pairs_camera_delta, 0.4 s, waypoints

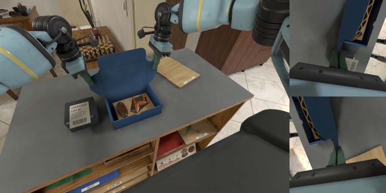R 45 -140 596, -17 73 66, -39 -67 64, 2. L -217 -57 519, 18 61 77, 38 68 -63, 2. Base. Head -24 47. Camera 1366, 0 -68 -73

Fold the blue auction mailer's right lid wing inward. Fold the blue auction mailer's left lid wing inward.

R: position x=+3 y=+6 z=-5 rotation rx=+0.1 ry=+6.7 rz=+7.3 grip=+2 | L: position x=+4 y=+4 z=-4 rotation rx=+0.0 ry=-6.3 rz=-6.8 grip=-1 | base forward=+0 left=+0 turn_left=+0.0
